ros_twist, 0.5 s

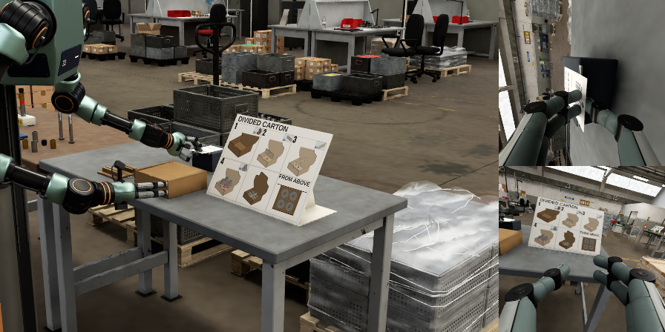R 390 -187 988, 77 63 -11, 63 -74 25, 31, tips 0 -25 146, 12 24 147, -12 23 147. L 443 554 899, 64 65 -41, -29 -28 -91, 0, tips 0 8 145, 12 -8 146, -12 -7 146. Base. Camera 620 -1902 1548, 1 96 -28, 100 -1 1

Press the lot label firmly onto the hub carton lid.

right_twist: {linear: {x: 0.117, y: 0.019, z: -0.003}, angular: {x: -0.29, y: 0.30, z: 0.56}}
right_gripper: {position: 0.019}
right_thumb: {thumb_x: 0.000, thumb_y: 0.014, thumb_z: 0.000}
right_index: {index_x: 0.000, index_y: -0.016, index_z: 0.000}
right_middle: {middle_x: 0.000, middle_y: -0.013, middle_z: 0.000}
left_twist: {linear: {x: -0.008, y: -0.008, z: 0.046}, angular: {x: 0.00, y: 0.00, z: 0.00}}
left_gripper: {position: 0.000}
left_thumb: {thumb_x: 0.000, thumb_y: 0.000, thumb_z: 0.000}
left_index: {index_x: 0.000, index_y: 0.000, index_z: 0.000}
left_middle: {middle_x: 0.000, middle_y: 0.000, middle_z: 0.000}
cmd_vel: {linear: {x: 0.000, y: 0.000}, angular: {z: 0.000}}
